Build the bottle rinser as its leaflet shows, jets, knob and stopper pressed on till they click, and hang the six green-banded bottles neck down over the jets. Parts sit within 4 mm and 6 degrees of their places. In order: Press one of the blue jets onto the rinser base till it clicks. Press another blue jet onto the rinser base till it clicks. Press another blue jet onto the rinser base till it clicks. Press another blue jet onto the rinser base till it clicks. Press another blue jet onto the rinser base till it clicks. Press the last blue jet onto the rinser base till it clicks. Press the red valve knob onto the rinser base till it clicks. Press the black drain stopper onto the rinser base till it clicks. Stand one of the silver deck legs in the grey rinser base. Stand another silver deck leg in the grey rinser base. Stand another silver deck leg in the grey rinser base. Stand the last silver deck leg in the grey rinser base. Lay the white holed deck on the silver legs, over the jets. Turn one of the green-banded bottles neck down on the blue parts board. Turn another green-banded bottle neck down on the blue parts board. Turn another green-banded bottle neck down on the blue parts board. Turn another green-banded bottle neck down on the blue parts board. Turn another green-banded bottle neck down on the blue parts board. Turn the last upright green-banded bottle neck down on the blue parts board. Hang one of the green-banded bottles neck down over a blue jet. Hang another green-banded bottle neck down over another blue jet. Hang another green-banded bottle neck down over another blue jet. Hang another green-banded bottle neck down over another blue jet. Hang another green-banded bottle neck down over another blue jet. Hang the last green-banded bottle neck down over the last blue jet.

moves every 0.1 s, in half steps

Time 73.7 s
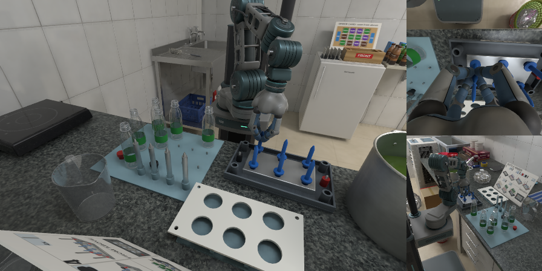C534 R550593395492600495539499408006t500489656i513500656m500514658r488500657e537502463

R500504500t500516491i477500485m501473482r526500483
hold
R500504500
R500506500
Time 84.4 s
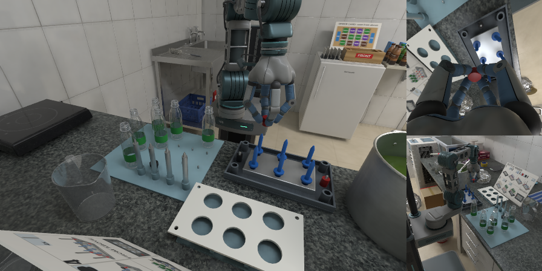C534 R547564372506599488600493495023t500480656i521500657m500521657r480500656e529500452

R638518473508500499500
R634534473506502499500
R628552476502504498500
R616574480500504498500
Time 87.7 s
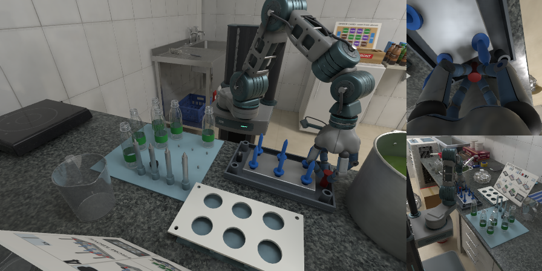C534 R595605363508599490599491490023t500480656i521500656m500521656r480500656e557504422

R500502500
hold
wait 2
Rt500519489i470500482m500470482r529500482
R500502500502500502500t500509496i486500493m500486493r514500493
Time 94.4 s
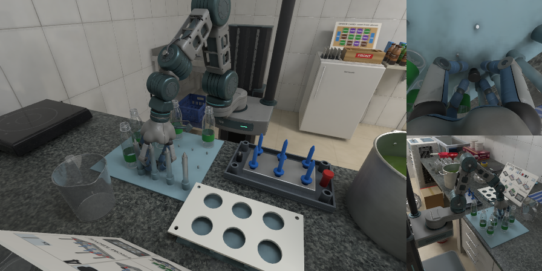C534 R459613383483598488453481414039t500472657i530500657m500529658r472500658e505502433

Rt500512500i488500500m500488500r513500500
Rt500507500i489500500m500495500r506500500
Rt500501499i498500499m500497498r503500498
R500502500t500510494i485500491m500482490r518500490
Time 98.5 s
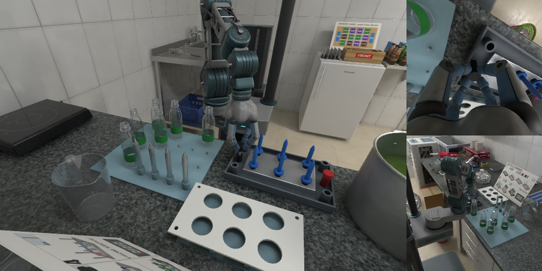C534 R532601393506599485574485434024t500479657i521500657m500521657r480500657e510500463

R501506494e498498484
R501510496e494498485
R500512500e495498489
R500510500e497498490
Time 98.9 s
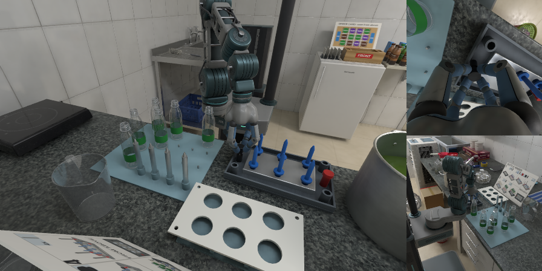C534 R532602392506599485574485434024t500479657i521500657m500521657r480500657e509500460

R500514500t500516492i474500485m499473485r528500484e497498488
R500518500t500519490i470500482m499470482r531500481e498498484
R500522500t500522488i468500480m500467479r534500478e500500482
R500500498t500523487i466500478m500465477r535500476e502500500
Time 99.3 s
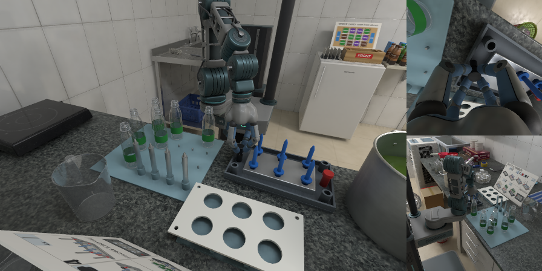C534 R532602392506599484574485434023t500479656i521500657m500521657r480500657e508499459

hold
hold
hold
hold
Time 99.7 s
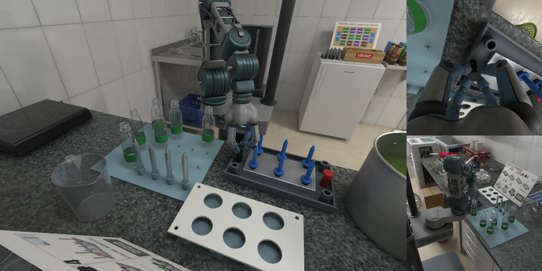C534 R532602392506599485574485434023t500479656i521500657m500521657r480500657e508499459

hold
R500502502t500517491i473500484m500472484r529500483
R500504502t500516492i476500486m500475486r526500485
R500506502t500517491i474500485m500473485r527500484
Rt500519490i471500483m500470482r531500481
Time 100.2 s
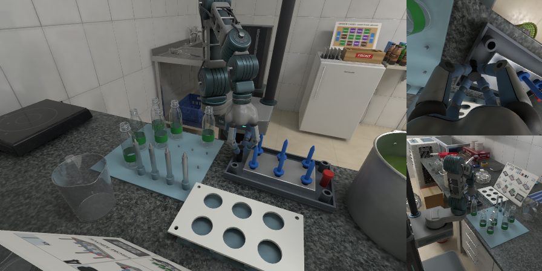C534 R532603392506599485574485434023t500479656i521500657m500521657r480500657e508499459

Rt500521488i468500480m500466479r534500478
R498502502t500522487i466500478m500465477r535500476
R498504502
R500504502
R500504502
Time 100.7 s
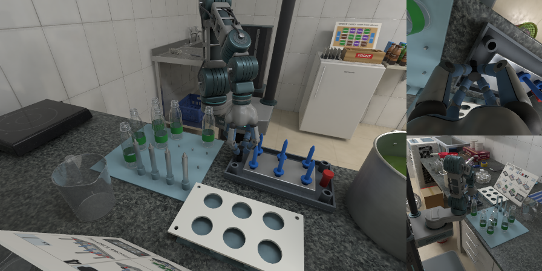C534 R532604392506599485574485434023t500479656i521500657m500521657r480500657e509499459

R498504502
R498504502
hold
R500504502
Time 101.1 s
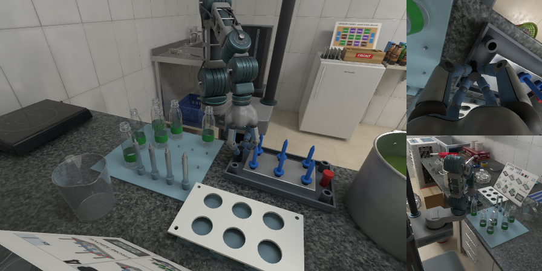C534 R532604392506599485574485435023t500479656i521500657m500521657r480500657e509499458

R500506502
hold
R498504502
R498506502
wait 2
R500504502
R500502502
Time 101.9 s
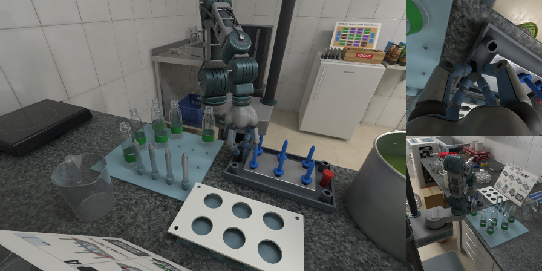C534 R532605392506599485574485434023t500480656i521500657m500521657r480500657e509499458

R498502502
R498500500
R498498502
R496500502
R496504502
R498506502
R500508502
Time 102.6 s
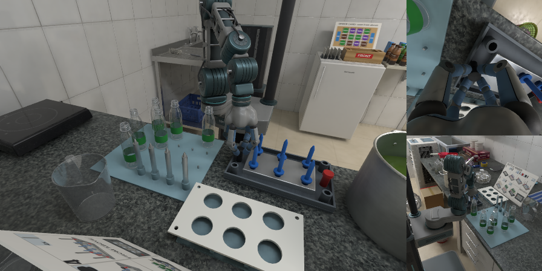C534 R532605392506599485574485435023t500480656i521500657m500521657r480500657e509499458

hold
R500508500
hold
R500506502
hold
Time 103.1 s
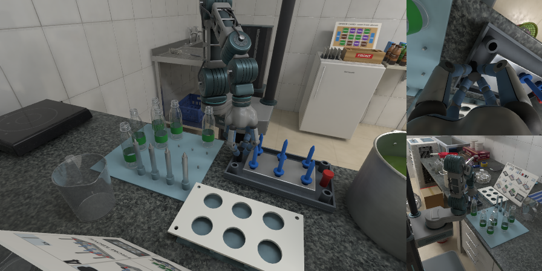C534 R532605392506599485574485434023t500480656i521500657m500521657r480500657e509499458

R500506500502500500500
hold
R500508500
R500510500
R500512500502500500500
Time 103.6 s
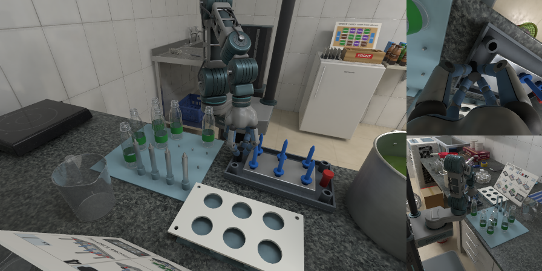C534 R532605392507599485574485434023t500479656i521500657m500521657r480500657e509499457

R500514500
hold
R500516502502500502500
hold
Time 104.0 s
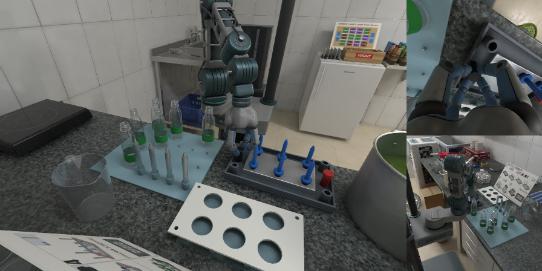C534 R532605392506599486574486434023t500479656i521500657m500521657r480500657e509499457

hold
R500500498500500500500
hold
hold
hold
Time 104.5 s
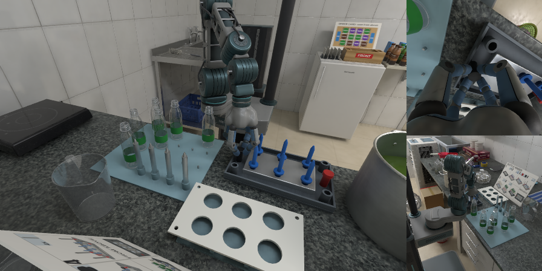C534 R532605392506599486574486434023t500479656i521500657m500521657r480500657e509499457

hold
Rt500520489i469500481m500468480r532500480
Rt500509496i485500493m500485493r515500493
Rt500499500i501500500m500501500r499500500
Rt500497500i503500500m500503500r497500500
Rt500496500i504500500m500504500r496500500
Rt500494500i505500500m500506500r493500500
R500502500t500494501i506500500r493500500
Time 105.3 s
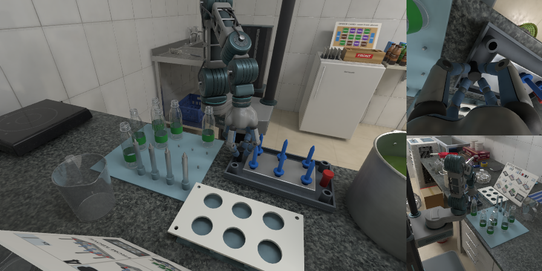C534 R532605391506599486574486434032t500474656i526500657m500525657r475500657e509499457

Rt500497501i504500500r495500500
Ri502500500r498500500
R500490500
R500474500t500502500i499500500m500498500r502500500e485500512
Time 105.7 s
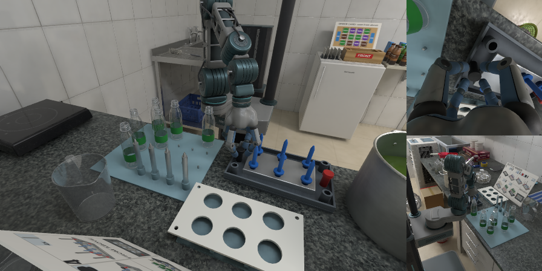C534 R532605392506599486574486434039t500471657i530500657m500529657r471500657e509499457

R491456493500502500500t500504500i496500500m500496500r505500500e478500515
R476444483502506500500t500504500e480500515
R453442465504512501500i496500500r503500500e492498501
R429446446506516503500t500503499i496500498m500495498r505500498
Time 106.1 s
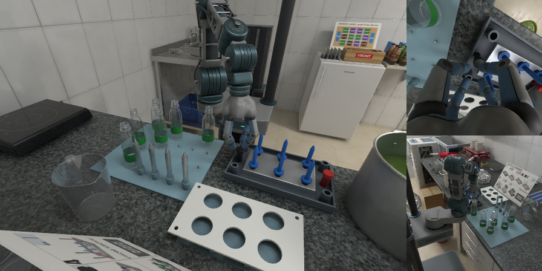C534 R527594388505599487571487431031t500475657i526500657m500525657r475500657e506499460

R409450433508518503500t500501500i500500501m500499500r501500500
R400450428511518505500i499500500
R398448428513516504500t500499501i500500501r498500501
R400450428513514504500
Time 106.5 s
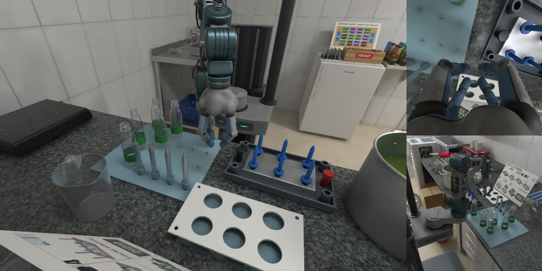C534 R508583374502600494562494422029t500476657i525500657m500524657r476500657e506499448

R407454433508512503500
R418460440506510503500
R436482453504508501500
R455510465502506502500
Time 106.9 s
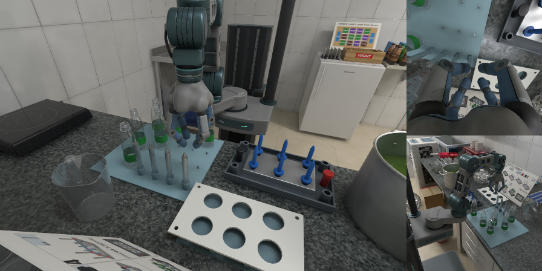C534 R491575362501600500556499417030t500475658i525500657m500524657r476500657e502503433

R473526481
R491526491
R498518498
R500510500
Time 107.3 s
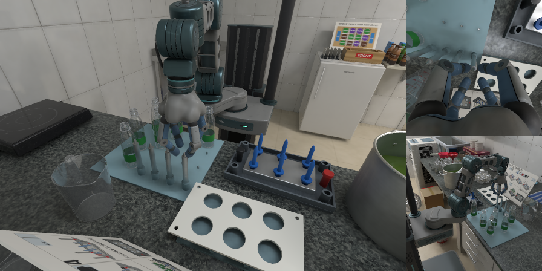C534 R487580359500600500555500417030t500475658i525500657m500524657r475500657e501505430

hold
hold
R500512502
R500526504
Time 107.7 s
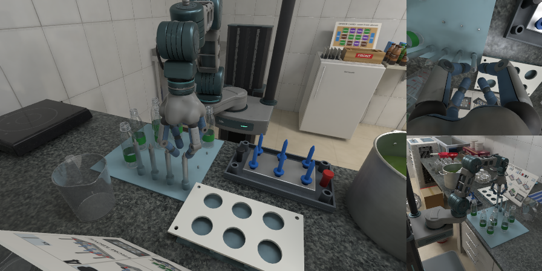C534 R487581360500600500555500417030t500475658i525500657m500524657r475500657e501504430

R500540504
R502544502
R502540502
R500528502t500506500i495500500m500496500r505500500
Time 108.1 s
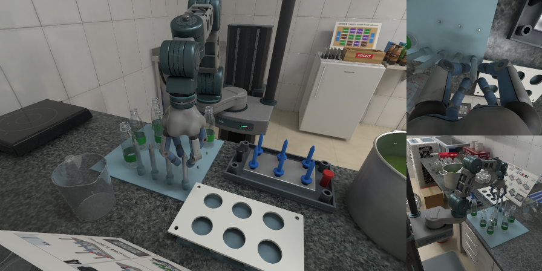C534 R488590360500600500555500417030t500475658i525500657m500524657r475500657e501505429

hold
R498504500t500506499m500496500r505500500
Rt500506499i495500500m500496500r505500500
R500500500t500505500i495500500m500496500r505500500
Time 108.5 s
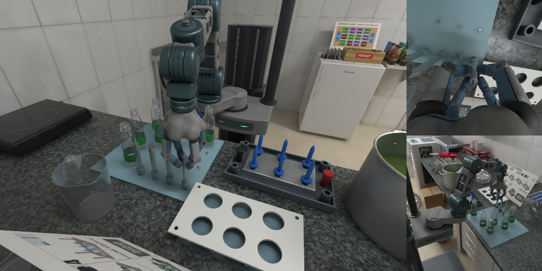C534 R487591360500600500555500417019t500482657i519500657m500520657r481500658e500505428

Rt500504500i495500500m500496500r505500500
Rt500504500i495500500m500496500r505500500
Rt500500499i498500500m500501500r501500500
Rt500509495i487500493m500487493r514500492
Rt500517489i474500483m500474483r527500482
R500498500t500523485i465500474m500465475r535500474
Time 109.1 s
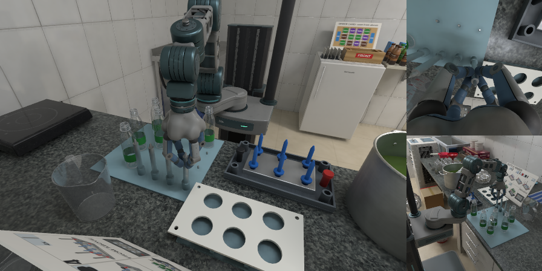C534 R487591360500600500555500417011t500487656i514500657m500516657r485500657e500505428

R500484500t500522486i467500475m500466476
R502468500m500467477
R510450499t500516491i474500483m500473484r527500483
R528438497i475500483m500475484r526500483
